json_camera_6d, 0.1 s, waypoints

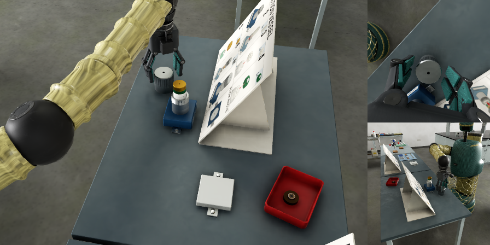R -59 -151 1161, 0 70 72, 94 -25 25, 75. Base. Camera 794, 0 -70 -72
{"arm": {"position": [-0.059, -0.151, 1.161], "rotation": [-0.350, -0.674, 0.651, 0.937, -0.250, 0.246], "gripper": 0.075}, "base": [0.000, 0.000, 0.000]}

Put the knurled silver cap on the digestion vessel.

{"arm": {"position": [-0.059, -0.135, 1.178], "rotation": [-0.349, -0.674, 0.650, 0.937, -0.250, 0.244], "gripper": 0.072}, "base": [0.000, 0.000, 0.000]}
